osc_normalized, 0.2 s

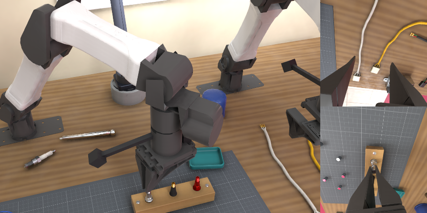R 397 -70 74, -2 -1 -100, -97 -23 2, 9. L 396 296 110, 0 2 -100, 5 100 2, 75. Camera 848 -198 647, -74 26 -62, 33 94 -1

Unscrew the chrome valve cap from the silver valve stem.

[0.008, 0.004, 0.000, 0.013, 0.004, 0.661, 1.00, 0.000, 0.000, 0.000, 0.000, 0.000, 0.000, -1.00]
